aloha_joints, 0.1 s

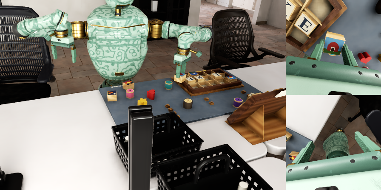R joints 123 74 -77 133 -119 135 -137, 397 -304 195, 1 0 -100, -51 -86 0, 110. L joints 108 69 -79 119 136 -120 -44, 483 318 115, 0 -2 -100, 71 -71 1, 47. Torso joints 143. Base. Camera 1687 -101 681, -86 15 -49, 16 99 3
[1.877, 1.198, -1.384, 2.072, 2.365, -2.102, -0.760, 0.43, 2.155, 1.290, -1.345, 2.324, -2.079, 2.357, -2.388, 1.00, 0.143, 0.000, 0.000, 0.000]

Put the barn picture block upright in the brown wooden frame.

[1.776, 1.293, -1.292, 1.977, 2.337, -2.131, -1.316, 0.34, 2.155, 1.291, -1.346, 2.324, -2.081, 2.357, -2.390, 1.00, 0.143, 0.000, 0.000, 0.000]
